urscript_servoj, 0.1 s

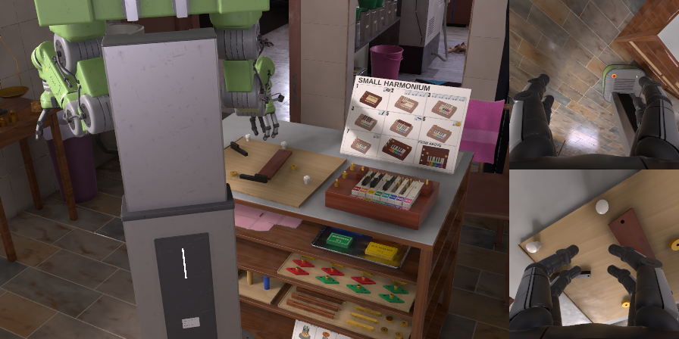R joints 17 16 33 50 137 122 -82, 564 -346 866, 0 -2 -100, -92 -40 1, 43, tips 19 -30 147, 18 29 147, -18 29 146, -18 -29 147. L joints 26 -36 92 60 70 -160 135, 399 349 1011, 0 0 -100, 0 -100 0, 126, tips 18 74 147, 18 -74 147, -18 -74 147, -18 74 147. Torso joints 769. Base. Camera -1388 -15 1715, 88 -13 -45, -16 -99 -4
servoj([0.2900, 0.2760, 0.5724, 0.8713, 2.3970, 2.1218, -1.4335]) # right
rq_move(168) # right
set_thumb([0.019, -0.030, 0.147]) # right
set_index([0.018, 0.029, 0.147]) # right
set_middle([-0.018, 0.029, 0.146]) # right
set_ring([-0.018, -0.029, 0.147]) # right
servoj([0.4462, -0.6219, 1.6139, 1.0515, 1.2297, -2.7915, 2.3543]) # left
rq_move(0) # left
set_thumb([0.018, 0.074, 0.147]) # left
set_index([0.018, -0.074, 0.147]) # left
set_middle([-0.018, -0.074, 0.147]) # left
set_ring([-0.018, 0.074, 0.147]) # left
set_torso([0.769])
set_base([0.000, 0.000, 0.0000])

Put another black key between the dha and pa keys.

servoj([0.2270, 0.2873, 0.5841, 0.8198, 2.4391, 2.0684, -1.7881]) # right
rq_move(169) # right
set_ring([-0.018, -0.030, 0.147]) # right
set_base([0.000, 0.000, -0.0002])
